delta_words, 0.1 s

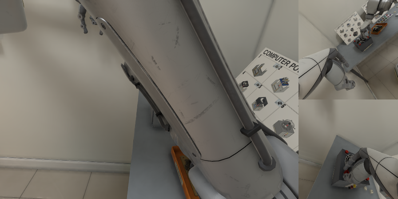R 57 328 569, 0 100 4, 28 -4 96, 10, tips 16 37 134, 26 62 135, 7 64 135, -12 47 60. L -226 165 831, 0 100 0, -100 0 9, 31, tips 13 -18 134, 16 -84 136, 7 -47 80, -11 -43 71. Base. Camera 438, 3 50 86, 100 -7 0

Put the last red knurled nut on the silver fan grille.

R right 1 away 1 cw 25 tipright 1 close 10t496512496i499495498m501496498r500499500 L away 1 tipaway 0 close 1t500500500i500500500m500500500r500500500 B500500500
